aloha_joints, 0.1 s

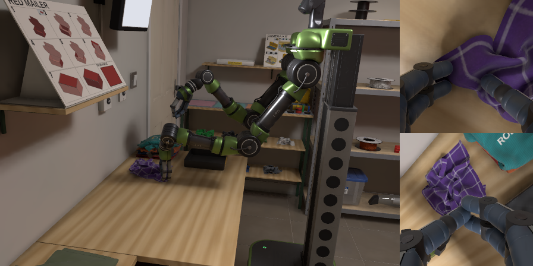R joints -28 34 102 9 -80 150, 659 71 278, 40 1 -92, -55 -80 -24, 0, tips 0 -5 144, 12 4 146, -12 4 146. L joints 9 27 74 37 -84 114, 662 251 21, 0 0 -100, 53 -85 0, 29, tips 0 24 145, 12 -22 146, -12 -22 147. Torso joints 572. Base. Camera 238 1805 678, 16 -95 -27, -98 -18 4
[0.163, 0.473, 1.291, 0.638, -1.471, 1.991, 0.23, 0.000, 0.024, 0.145, 0.012, -0.022, 0.146, -0.012, -0.022, 0.147, -0.481, 0.596, 1.788, 0.158, -1.396, 2.625, 0.00, 0.000, -0.005, 0.144, 0.012, 0.004, 0.146, -0.012, 0.004, 0.146, 0.572, 0.000, 0.000, 0.000]

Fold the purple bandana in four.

[0.162, 0.473, 1.285, 0.638, -1.466, 1.988, 0.23, 0.000, 0.023, 0.145, 0.012, -0.023, 0.146, -0.012, -0.022, 0.147, -0.481, 0.596, 1.787, 0.158, -1.396, 2.625, 0.00, 0.000, -0.003, 0.144, 0.012, 0.003, 0.146, -0.012, 0.002, 0.146, 0.572, 0.000, 0.000, 0.000]
